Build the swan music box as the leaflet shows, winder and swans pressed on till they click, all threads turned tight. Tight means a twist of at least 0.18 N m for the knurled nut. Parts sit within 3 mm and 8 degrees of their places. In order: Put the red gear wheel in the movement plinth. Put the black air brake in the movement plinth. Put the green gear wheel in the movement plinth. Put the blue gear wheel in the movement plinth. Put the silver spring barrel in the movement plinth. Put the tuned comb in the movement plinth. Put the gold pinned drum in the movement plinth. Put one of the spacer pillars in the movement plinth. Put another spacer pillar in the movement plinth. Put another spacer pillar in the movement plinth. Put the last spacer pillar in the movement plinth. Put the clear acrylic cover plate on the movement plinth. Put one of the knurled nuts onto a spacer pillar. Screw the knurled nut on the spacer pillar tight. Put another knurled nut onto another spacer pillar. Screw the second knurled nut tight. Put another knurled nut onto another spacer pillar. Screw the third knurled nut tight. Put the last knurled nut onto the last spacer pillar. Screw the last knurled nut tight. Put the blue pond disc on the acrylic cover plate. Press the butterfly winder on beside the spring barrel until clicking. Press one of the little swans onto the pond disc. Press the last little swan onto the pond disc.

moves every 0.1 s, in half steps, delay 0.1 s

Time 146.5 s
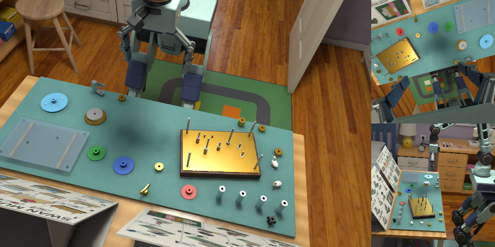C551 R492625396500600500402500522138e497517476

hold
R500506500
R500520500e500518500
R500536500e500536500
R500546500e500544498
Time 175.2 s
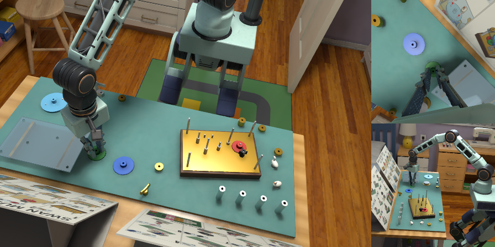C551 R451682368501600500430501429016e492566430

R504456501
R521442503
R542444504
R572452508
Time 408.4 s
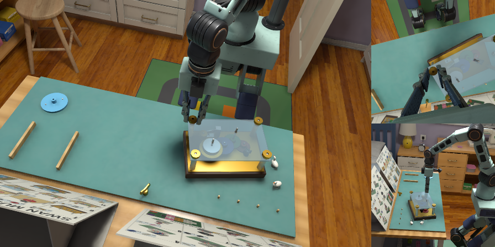C551 R520659384500600500596500473025e565538440

R500500498500512502500
R500498500500450500500
R500500502500404500500
R498500500500384500500
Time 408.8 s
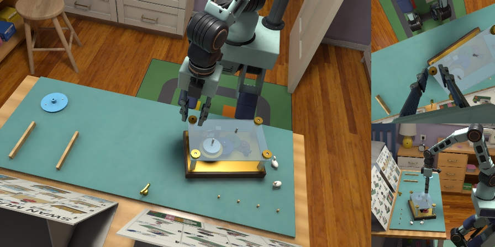C551 R520659384500600501598500481036e566539439

R500500502500382500500
R500500500500382500500
R500500500500382498500
R500500500500382498500
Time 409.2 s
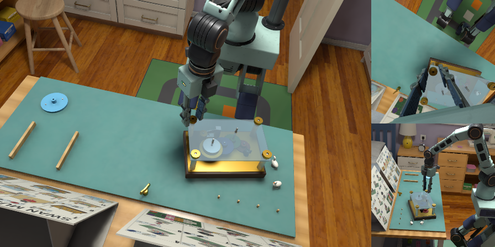C551 R520659384500600501577500564036e560537442

R498500500500382500500
R500500500500382500500
R500500500500380498500
R498500500500384498500
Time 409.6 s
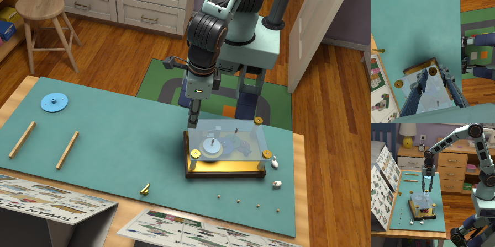C551 R520659384500600501498499600036e555536444

R498500500500384500500
R500500498500382500500
R500500500500384500500
R500500500500384500500
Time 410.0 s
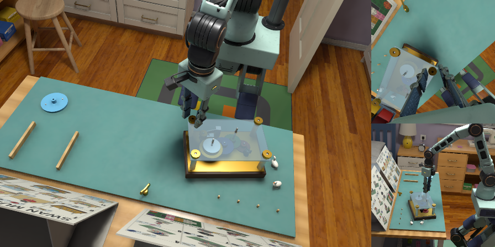C551 R519659384500600501428499569036e551536446

R500500500500380498500
R500500498500384498500
R500500498500382500500
R502500500500382500500
